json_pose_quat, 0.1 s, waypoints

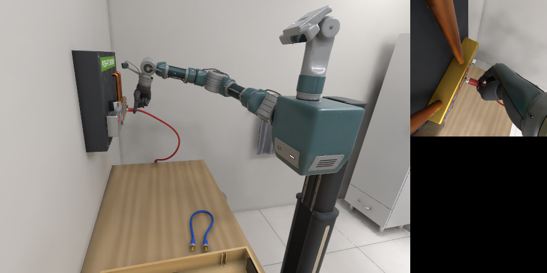R 600 -515 371, 31 40 -86, -2 -91 -42, 0, tips 12 54 119, 15 64 126, 7 45 63, -10 43 56, -22 42 51. Base. Camera 538 575 635, -25 -90 -34, -97 25 6
{"arm": {"position": [0.600, -0.515, 0.371], "rotation": [0.214, -0.964, 0.041, -0.151], "gripper": 0.000, "thumb": [0.012, 0.054, 0.119], "index": [0.015, 0.064, 0.126], "middle": [0.007, 0.045, 0.063], "ring": [-0.010, 0.043, 0.056], "little": [-0.022, 0.042, 0.051]}, "base": [0.000, 0.000, 0.000]}

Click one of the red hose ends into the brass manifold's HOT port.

{"arm": {"position": [0.600, -0.516, 0.371], "rotation": [0.214, -0.964, 0.036, -0.155], "thumb": [0.020, 0.077, 0.102], "index": [0.025, 0.015, 0.099], "middle": [0.007, 0.044, 0.066], "ring": [-0.010, 0.041, 0.058], "little": [-0.022, 0.041, 0.052]}}
